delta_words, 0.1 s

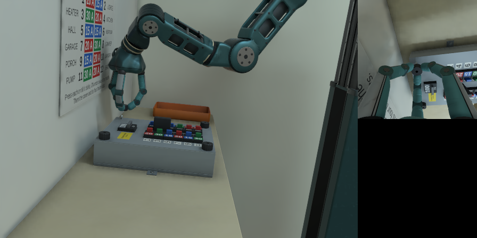R -133 199 961, -3 100 -1, 77 2 -64, 18, tips 0 -18 152, 15 9 151, -15 9 151. Base. Camera 300, 2 23 97, 100 -10 0

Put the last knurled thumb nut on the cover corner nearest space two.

R down 9 away 1 tipaway 0 close 15t500511495i488493493m514492493 B500500500
